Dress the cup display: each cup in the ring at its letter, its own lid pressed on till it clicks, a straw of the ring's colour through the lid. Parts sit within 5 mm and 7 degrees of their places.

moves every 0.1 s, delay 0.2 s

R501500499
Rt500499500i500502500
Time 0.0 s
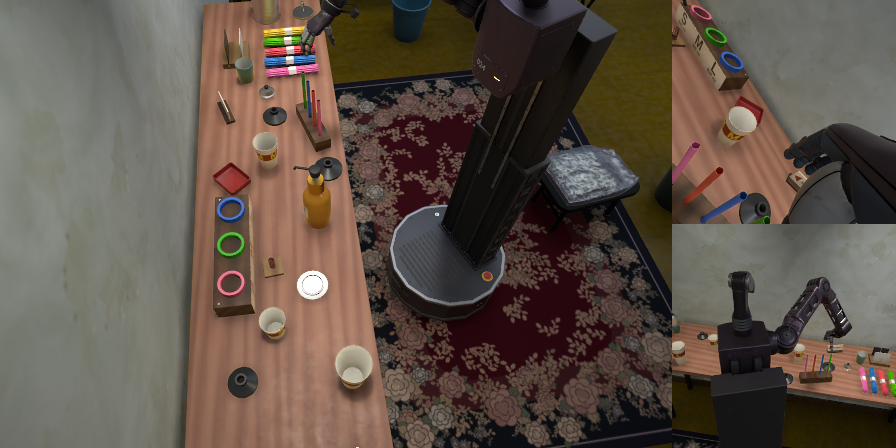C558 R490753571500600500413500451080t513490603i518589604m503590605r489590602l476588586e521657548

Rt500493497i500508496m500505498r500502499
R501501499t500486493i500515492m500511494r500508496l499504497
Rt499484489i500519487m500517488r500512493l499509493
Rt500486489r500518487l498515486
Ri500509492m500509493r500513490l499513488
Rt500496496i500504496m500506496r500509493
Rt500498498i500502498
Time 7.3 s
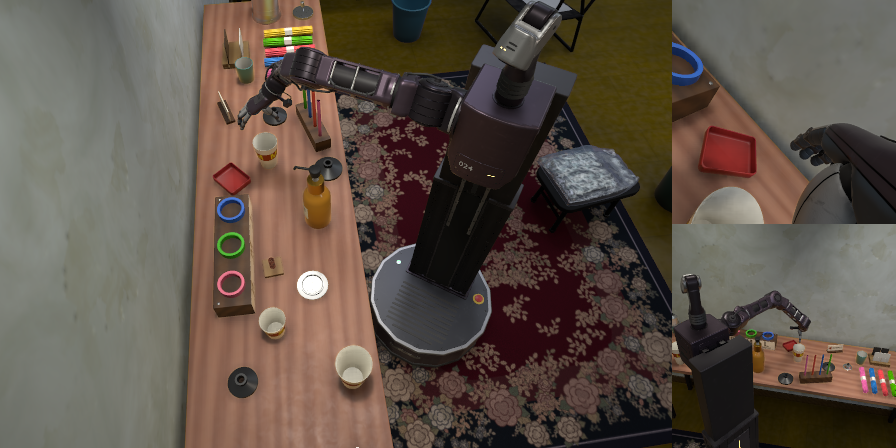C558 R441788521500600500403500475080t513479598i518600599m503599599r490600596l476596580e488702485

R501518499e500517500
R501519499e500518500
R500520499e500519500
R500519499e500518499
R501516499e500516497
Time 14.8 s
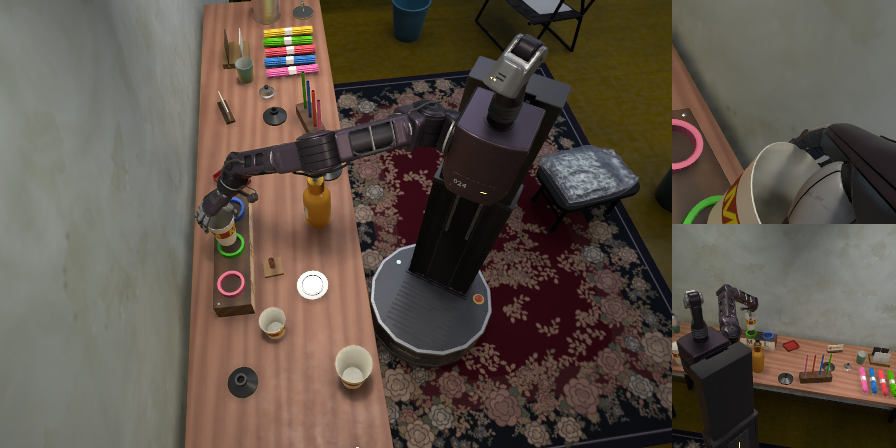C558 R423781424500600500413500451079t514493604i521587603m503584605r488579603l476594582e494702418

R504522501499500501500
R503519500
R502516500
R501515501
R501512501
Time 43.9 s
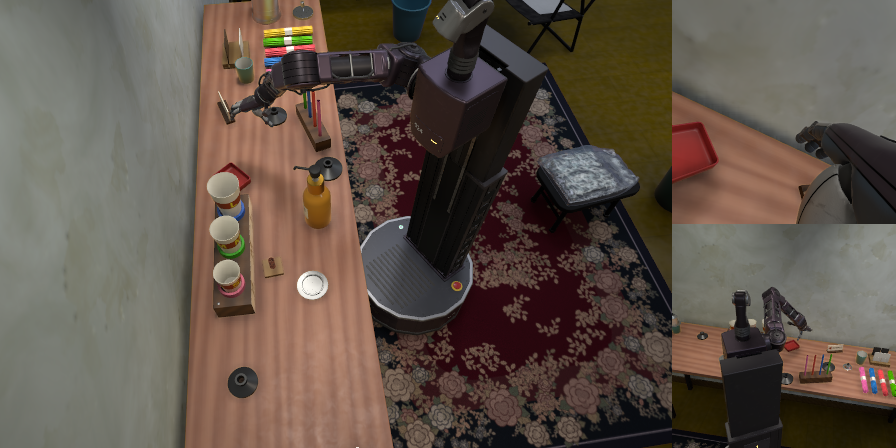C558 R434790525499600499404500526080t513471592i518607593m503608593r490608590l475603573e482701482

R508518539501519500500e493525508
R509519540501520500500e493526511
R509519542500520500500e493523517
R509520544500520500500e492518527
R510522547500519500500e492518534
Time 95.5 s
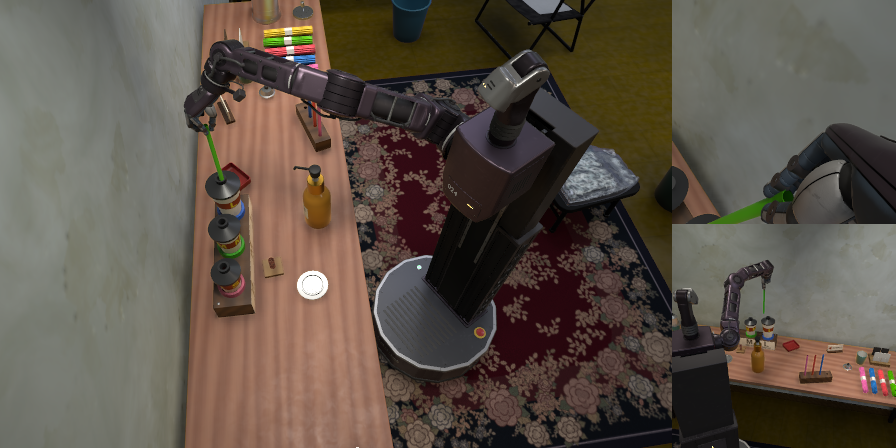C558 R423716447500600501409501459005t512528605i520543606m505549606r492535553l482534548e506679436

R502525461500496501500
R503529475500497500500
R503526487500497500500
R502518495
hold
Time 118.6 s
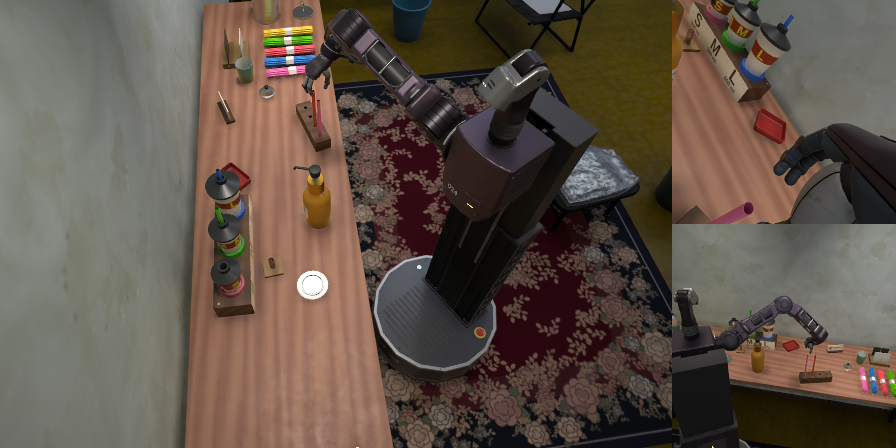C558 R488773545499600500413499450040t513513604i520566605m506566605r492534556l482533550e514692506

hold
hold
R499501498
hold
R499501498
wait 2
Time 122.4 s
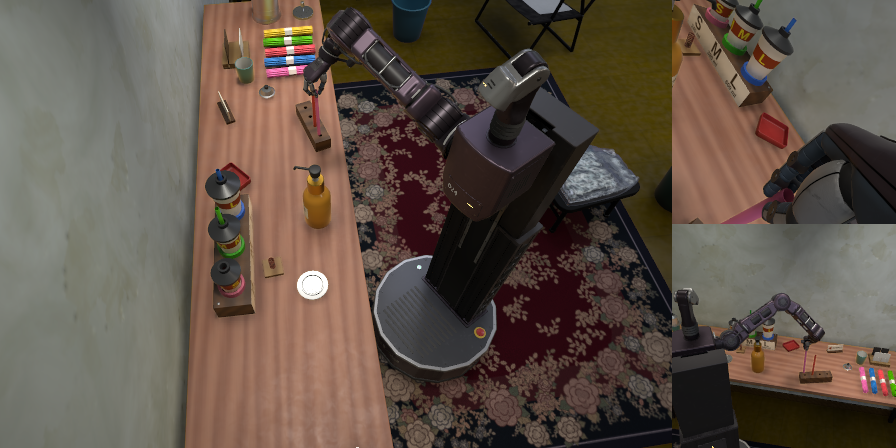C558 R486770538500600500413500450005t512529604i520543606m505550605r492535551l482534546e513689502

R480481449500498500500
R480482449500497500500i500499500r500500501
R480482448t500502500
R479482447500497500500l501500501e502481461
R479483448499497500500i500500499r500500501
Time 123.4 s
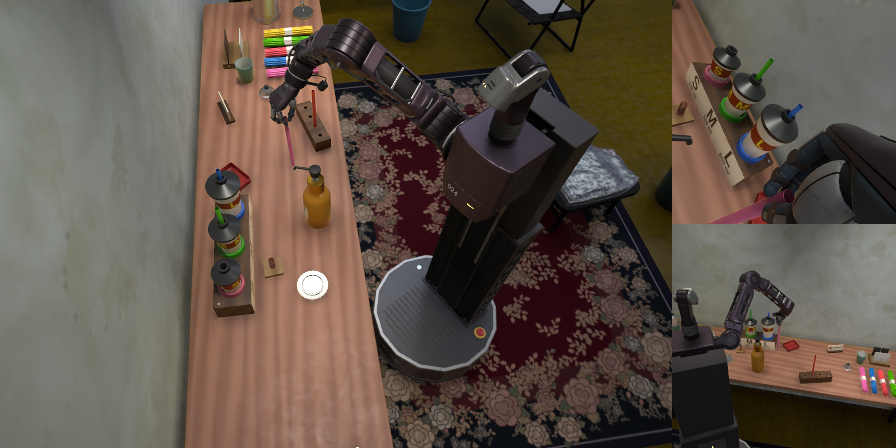C558 R466751488500600501418501443005t512529605i520544605m505549605r492534553l483534548e511668462

R480485448500497501500
R480486447500497501500e509498467
R479485447500497501500
R480486448499497500500
R480487448499497500500
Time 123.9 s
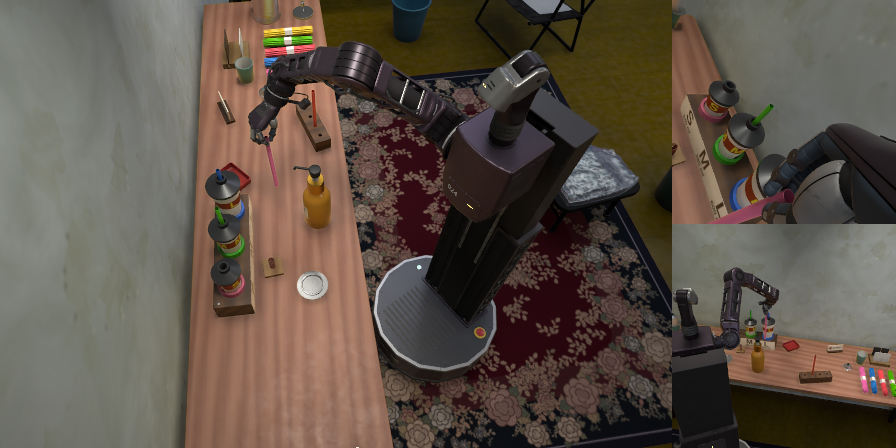C558 R455743462500600501421501439005t512529605i520544605m505549605r492534553l483534548e514666443

R480487447500497500500
R480487448500497501500
R480488448500497501500
R480489448499497500500e500511484
R480490447499497500500e498508492
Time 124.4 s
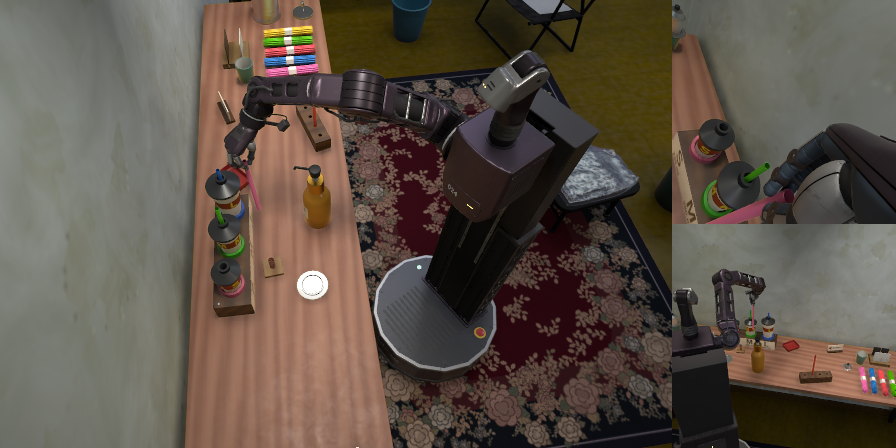C558 R444737437500600501424501435005t512529605i520544605m505549605r492534553l483534548e516670428

R480491447499497501500e496509494
R480492448500498501500e493514493
R480494447500498501500
R481497449
R483502453499498501500
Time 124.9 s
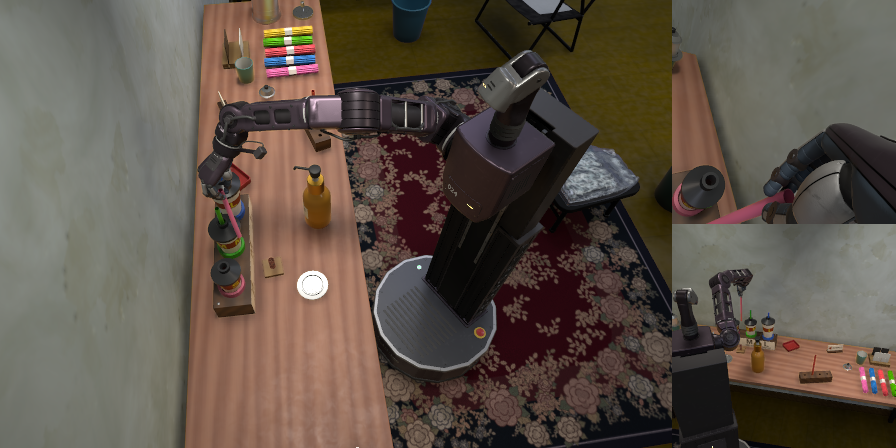C558 R434732411501600501427501432005t512529605i520544605m505549605r492534553l483534548e514677422

R487507464
R492512478
R497512490
R500507496500500500500
R502502499
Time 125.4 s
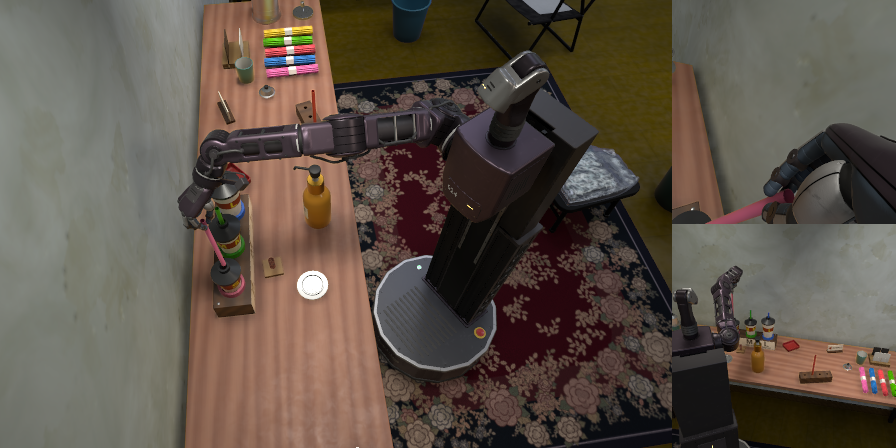C558 R426735392500600500429500430005t512529605i520544605m505549605r492534553l483534548e508690419

hold
hold
hold
hold
R503500501
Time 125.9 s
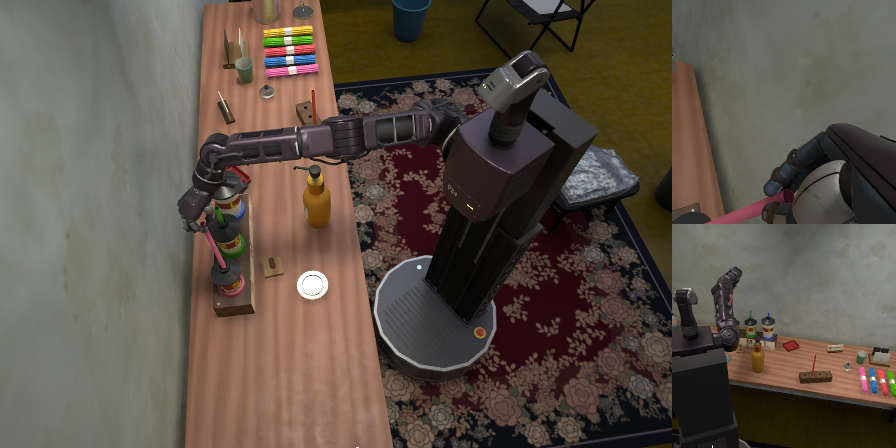C558 R426736392500600501429501430005t512529605i520544605m505549605r492534553l483534548e507692419

hold
hold
R503500500
hold
hold
hold
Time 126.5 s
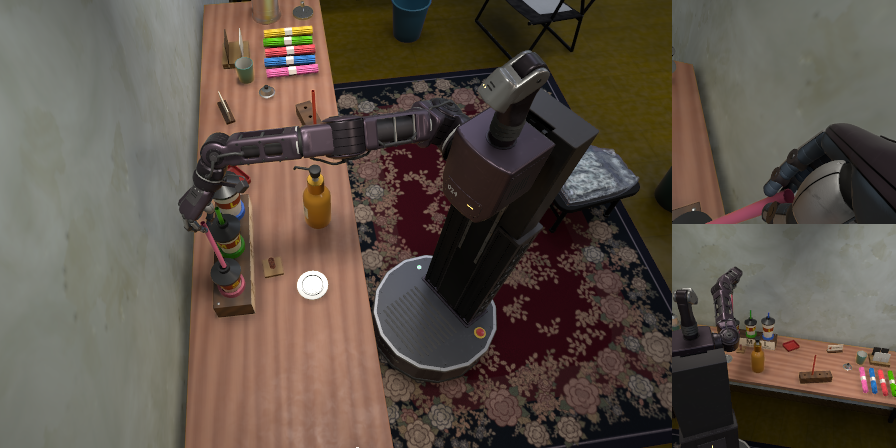C558 R427735392500600501429501430005t512529605i520544605m505549605r492534553l483534548e507691419

R500502501
R499503502
R499505503
R499505503
R499505502
R500505501
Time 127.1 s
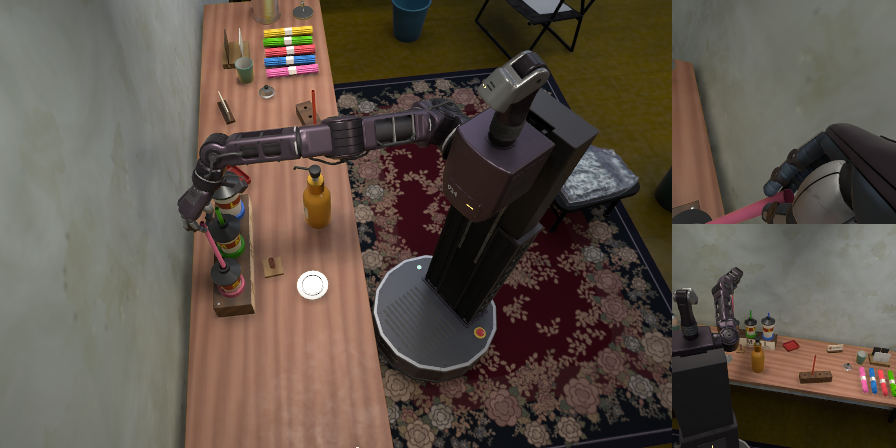C558 R426736393500600501429501430005t512529605i520544605m505549605r492534553l483534548e507692420

R501506501
R502506500
R502506499
R502505499
R502505500
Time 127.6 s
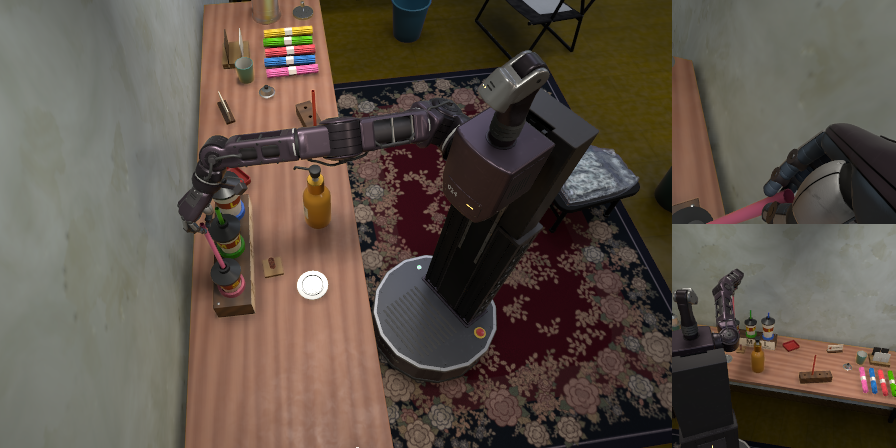C558 R425739394500600501429500430005t512529605i520544605m505549605r492534553l483534548e506693420

R502504500
hold
hold
hold
R503507500
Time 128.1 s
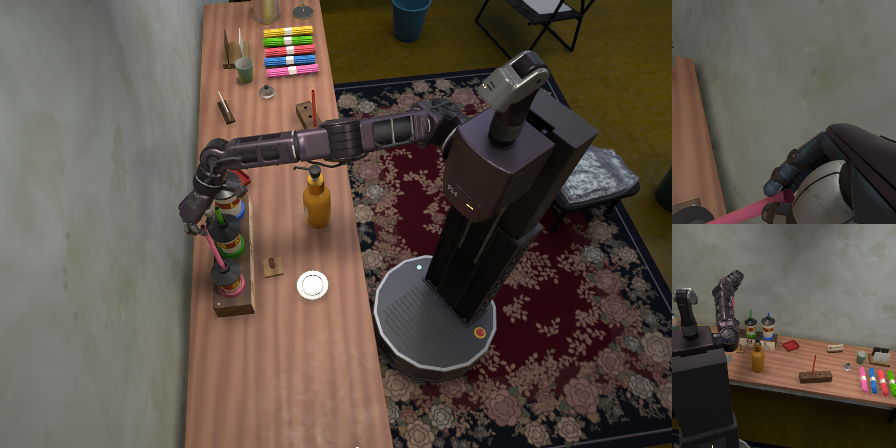C558 R425741393500600500429500430005t512529605i520544605m505549605r492534553l483534548e506694420

R504515499500500501500
R506527498501500502500
R507534497501500503500
R506540498501500503500
R504541498501500502500
R503538499
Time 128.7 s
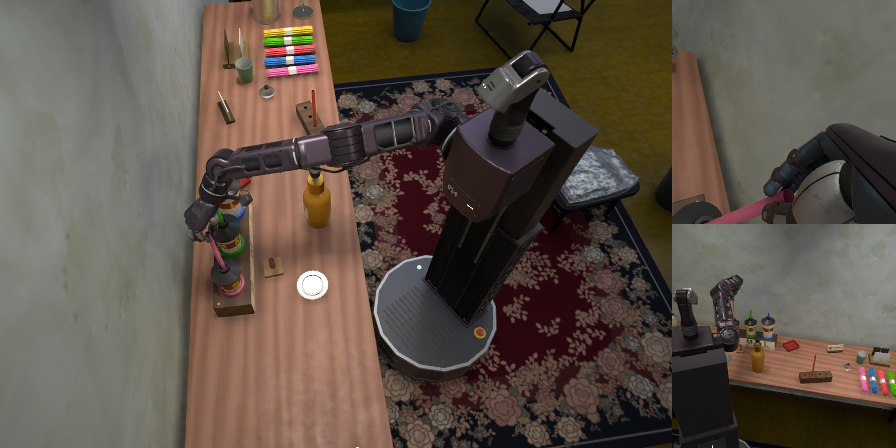C558 R426748393499600501429500430005t512529605i520544605m505549605r492534553l483534548e507696416

R502531500e496510502
R502523500
R502516500
R502508499
R501503500
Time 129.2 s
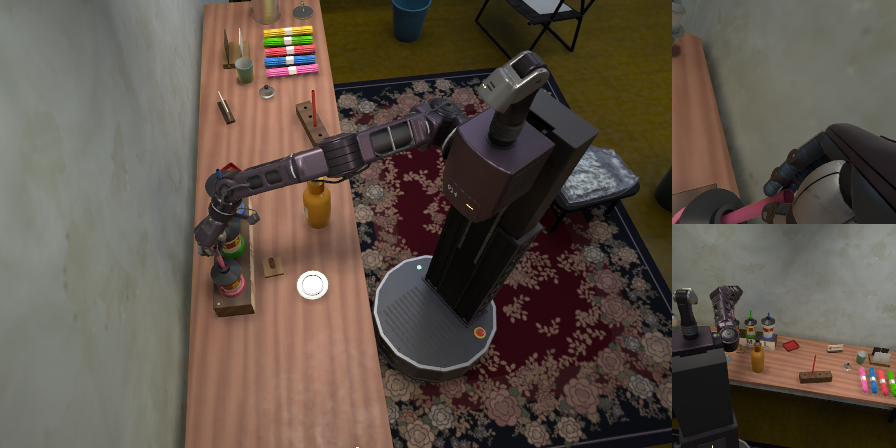C558 R427767393497600502429499430005t512529605i520544605m505549605r492534553l483534548e506702415

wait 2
Rt500501500m500499500
R502502500t501500500m500500501
Rt500498500i500502500m500502500
Rt500495500i500505500m500505500
Rt500489500i502516501m500511500r500500501
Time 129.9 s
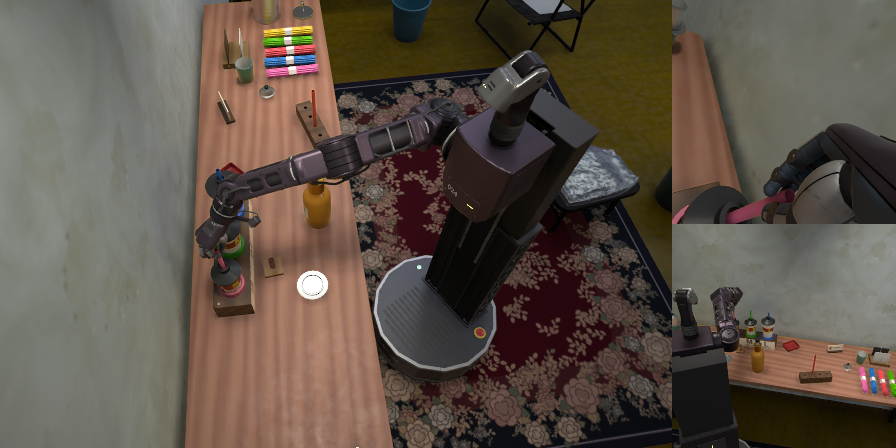C558 R427769393496600502429499430005t512528605i520544605m505550606r492534553l483534548e505703415

Rt500479500i501523501m500519500l500500501
Rt500471500i501532501m500528500r500500502
R502498499t500472499i499531499m500526501l500500501
R502493499t501481498m500520499
R502485500i498510498r500499501l500499501
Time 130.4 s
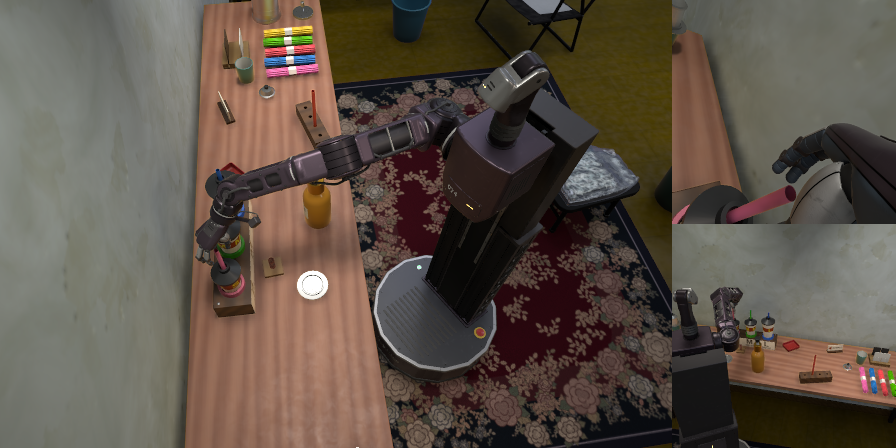C558 R427770393497600502429499430059t512503606i522574607m505575606r492534554l482534549e505703415

R502476501t500497499i499503499
R505470501e506476504
R515466505e512461507
R525464511e518448511
R532469514e523448511
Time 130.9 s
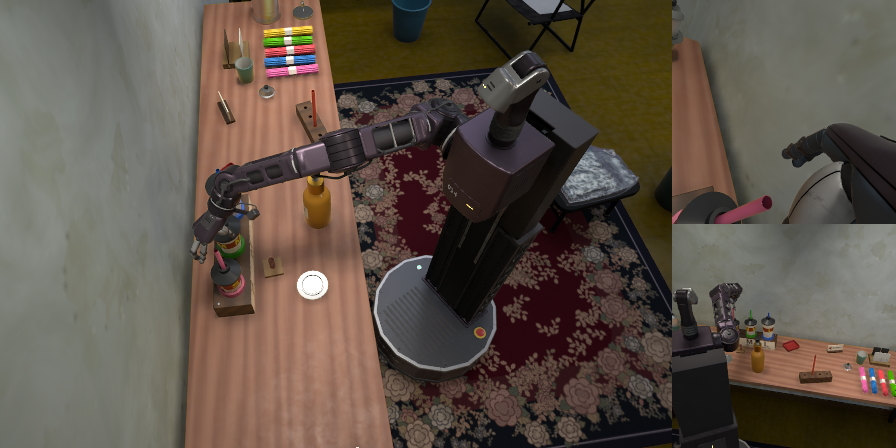C558 R428760393496600502429499430080t513489603i520588605m505589605r492534556l482533550e507698415

R534478514e524457507
R529487511e521471502
R520492508e516482500
R511497504e509491499
hold
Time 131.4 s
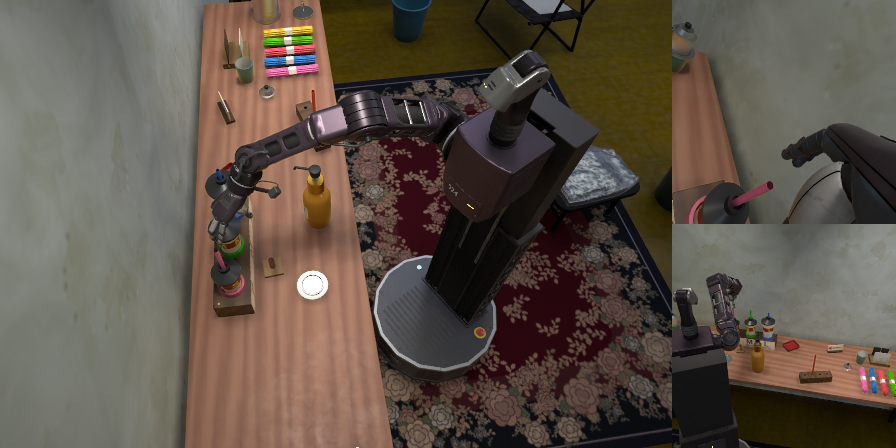C558 R441748399496600502429498430080t512489603i520587605m505589605r492533556l482533550e516677419

hold
hold
R502500500
hold
hold
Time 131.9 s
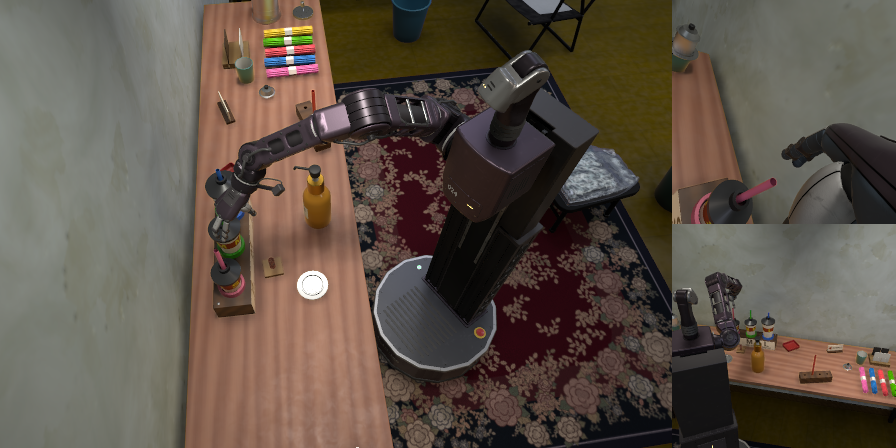C558 R443747400496600502429499430080t512489603i520587605m505589605r492533556l482533550e518675419

hold
hold
hold
hold
hold
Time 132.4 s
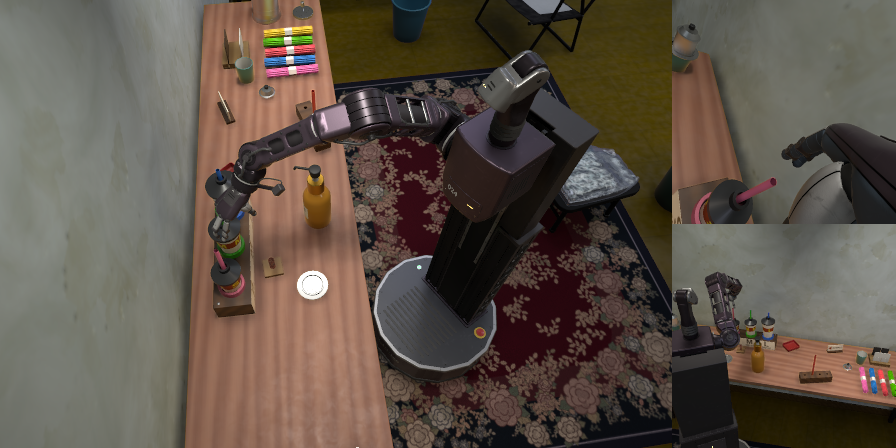C558 R443747400496600502429499430080t512489603i520587605m505589605r492533556l482533550e518675419

hold
hold
hold
hold
hold
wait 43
done
